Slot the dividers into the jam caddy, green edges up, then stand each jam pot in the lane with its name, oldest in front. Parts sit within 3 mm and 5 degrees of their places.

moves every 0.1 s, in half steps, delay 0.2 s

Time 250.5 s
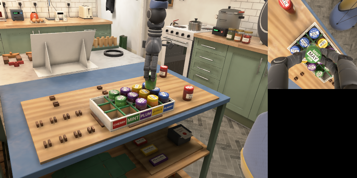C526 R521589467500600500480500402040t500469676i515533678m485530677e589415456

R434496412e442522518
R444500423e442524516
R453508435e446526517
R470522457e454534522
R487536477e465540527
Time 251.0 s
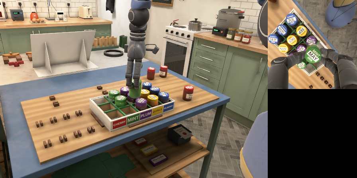C526 R502590443500600501480501402040t500469676i515533678m485530677e570421460

R497538490e477540525
R502528498e486532520
R504512498e494520513
R504500498e499510506
R502496498e501506504
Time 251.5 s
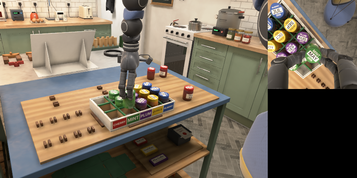C526 R498598439500600500480500402040t500469676i515533678m485530677e564427464

hold
R500498498
R500510498
R500524498
R500534498
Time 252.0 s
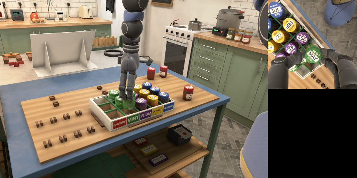C526 R498599439500600500480500402040t500469676i515533678m485530677e564428465

R502538498
R502536498
R501532496e482534516
R502522498e487524512
R504512498
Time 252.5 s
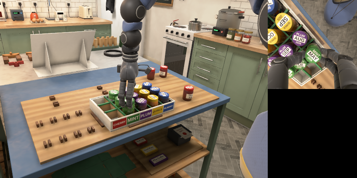C526 R498610439500600500480500402040t500469676i515532678m485530677e558438470

R502504498
R502500498
hold
hold
hold
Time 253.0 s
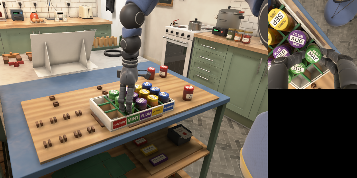C526 R498613439500600500480500402040t500469676i515532678m485530677e557440472

hold
hold
R504496498
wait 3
R502500498t500510497i500491498m500492498
Rt500501500i500499500m500499500
R502498498t500499500i500502500m500502500
R502494500t500498500i500503500m500503500
R502476500t500497500i500504500m500504500
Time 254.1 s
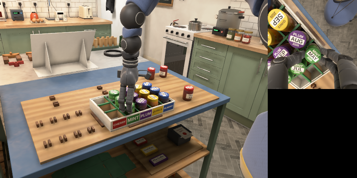C526 R498613439500600500480500402042t500468676i515533678m485530678e557440472

R504460499t500492500i500508500m500509500
R507458505t500490500i500508500m500510500
R512468517i500505500m500508500
R522480550e533478492
R534492578e542480495
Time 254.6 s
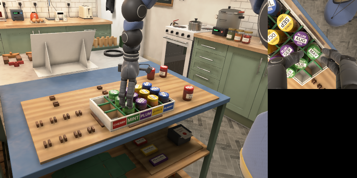C526 R499606441500600500480500402061t500458676i515542678m485541678e563433468

R543496597e548484496
R545496603e544488496
R546496605e536492497
R545496603e528494498
R545496603e524498501
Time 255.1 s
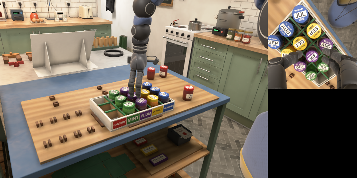C526 R510605466500600499480499402063t500456676i515542678m485542678e574428466

R545498601e521502503
R545498603e515506506
R545498603e511510507
R545496603e509514509
R545496601e506518513
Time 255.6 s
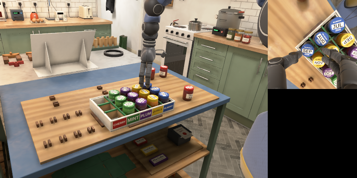C526 R521605492500600499480499402064t500456676i515542678m485543678e580427466

R547496603e504520516
R545498603e500526518
R545498603e499530520
R545496603
R545496601
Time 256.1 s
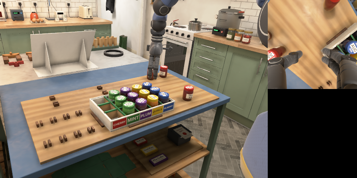C526 R533605520500600499480499402064t500456676i515542678m485543678e583430468

R547496603
R545496603
R543498601
R545498601
R545496597
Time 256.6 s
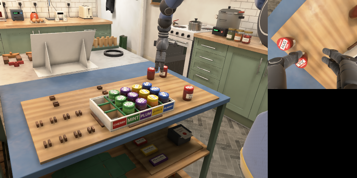C526 R545605548500600499480499402064t500456676i515542678m485543678e583437473

R536496580
R528498559
R517500536
R510500517
R505498505
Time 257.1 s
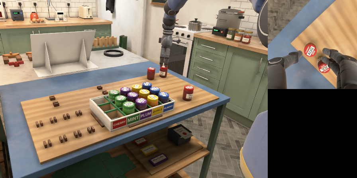C526 R554605570500600499480499402064t500456676i515542678m485543678e582448479

hold
hold
R502508498t500504500i500496500m500496500
R502518500i500495500
R502526502t500504500m500495500
R502528502t500504500i500495500m500496500
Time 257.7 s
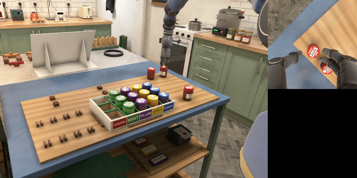C526 R555606572500600500480500402063t500457676i515542678m485542678e582450480

R502526498t500504500i500495500m500496500
R502518498t500504500i500495500m500496500
R502510498t500504500i500501500m500496500
R500506498t500504500i500502500m500496500
Rt500504500m500501500
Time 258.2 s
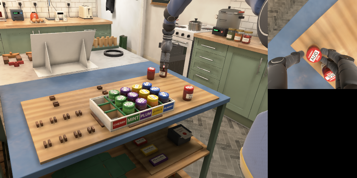C526 R555614572500600500480500402050t500463676i515535678m485536678e582455482

R502498498t500504500
Rt500499500i500499500m500500501
Rt500507498i500493499m500493499
R502492498t500515495i500487497m500486497
R502484498t500521493i500483496m500482495
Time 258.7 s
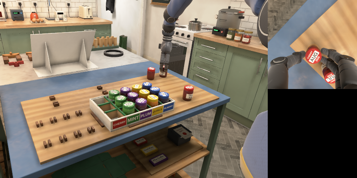C526 R555615572500600500480500402046t500467676i515537678m485536678e582456482

R502464498
R499440494t500520494i500484496m500483496
R489416479e491456479
R477404463
R460416443
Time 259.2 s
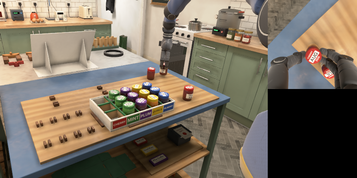C526 R555609572500600500480500402040t500470675i515533678m485532678e582451480

R446436428
R441460419
R436476413
R436486411
R436492411
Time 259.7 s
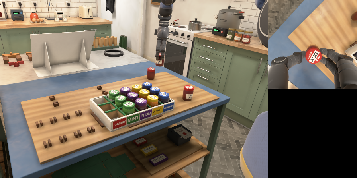C526 R543590557500600501480501402040t500470676i515533678m485532678e581433470

R436494409
R436496409e479492493
R436496409e475494493
R436494411
R436494409
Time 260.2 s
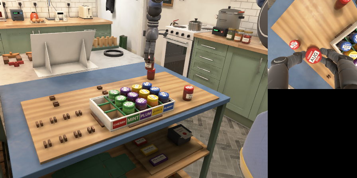C526 R525589533500600501480501402040t500470676i515533678m485532678e578425464

R436496409
R436496409
R436496409e470504502
R436494411e466506500
R434494410e464508503
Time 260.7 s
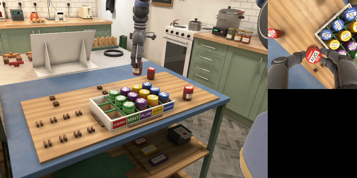C526 R507589509500600501480501402040t500470676i515533678m485532678e573422462

R436496409e464512503
R438496411e460512503
R436496411e456514504
R436494409e452514502
R436496409e450516500
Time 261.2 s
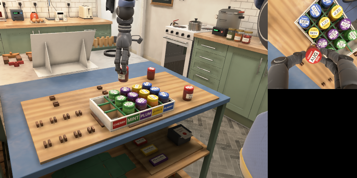C526 R489589486500600501480501402040t500470676i515533678m485532678e564422460

R438496413e447516497
R443498421e447516497
R453506433e452520500
R472522457e459528507
R489536479
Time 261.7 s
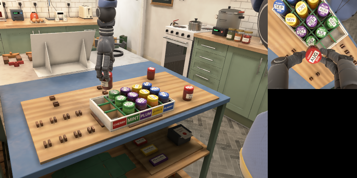C526 R470590461500600501479501402040t500470676i515533678m485532678e548424458

R497536492
R502528498
R502512498
R502500498
hold
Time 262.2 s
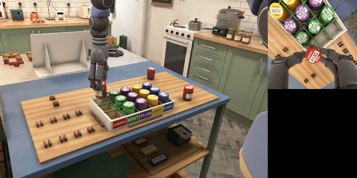C526 R467599457500600500479500402040t500470676i515533678m485532678e542430460

hold
R504510499
R504526501
R502536502
R500538500
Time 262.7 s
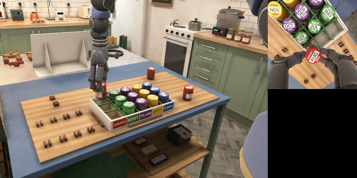C526 R467600457500600500480500402040t500470676i515533678m485532678e542431461

R502536498e475532511
R503530496
R503520496
R504512498
R502504498
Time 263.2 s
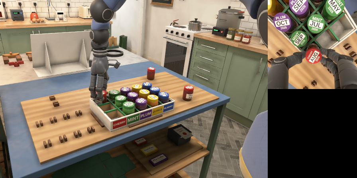C526 R467611457500600500480500402040t500470676i515533678m485532678e537438464

R502500498
hold
hold
hold
R502500498t500510497i500492498m500491498
Rt500501500i500499500m500499500
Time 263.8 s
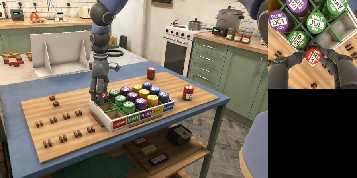C526 R467613457500600500480500402040t500470676i515533678m485532678e536440465

Rt500499500i500502500m500502500
R502494498t500498500i500503500m500503500
R502478498t500497500i500504500m500504500
R504462499t500491500i500508500m500508500
R506458503t500489500m500508500
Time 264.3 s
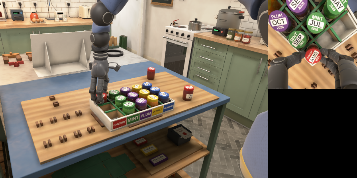C526 R467612457500600500480500402046t500467676i515535678m485535678e537439465

R512466513m500506500
R527480537t500496500e525490503
R540490563e533496508
R553494582e542500515
R560496587e542504517
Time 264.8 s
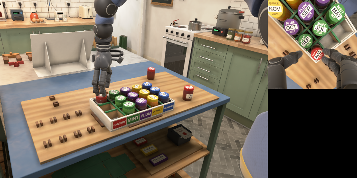C526 R472605466500600500480500402063t500456676i515542678m485542678e545434464

R560496589e538504515
R560498587e534506512
R560498587e530506510
R560498589e526508511
R558496591e522508511
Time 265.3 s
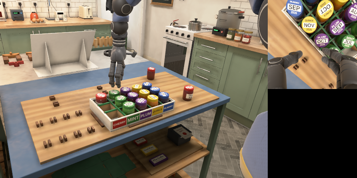C526 R488605489500600499480499402063t500456676i515542678m485542678e557433467

R560496589
R560496587
R560496589
R560496589
R560496589e506522515
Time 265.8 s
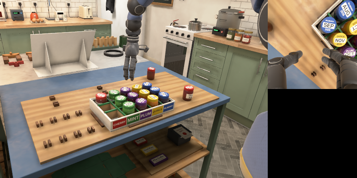C526 R502605512500600499480499402063t500456676i515542678m485542678e564433468

R560498589e504524516
R558496587
R560496587
R560496587
R557498585
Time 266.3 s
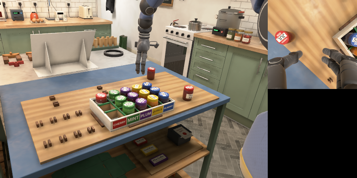C526 R518605536500600499480499402063t500456676i515542678m485542678e568436471

R555498582
R545498565
R532496548
R522498527
R512500513
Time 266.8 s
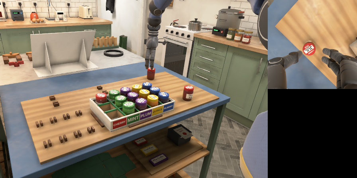C526 R531605557500600499480499402063t500456676i515542678m485542678e571443476

hold
hold
hold
R502506498t500505500i500495500m500495500
R502518498
R504526498
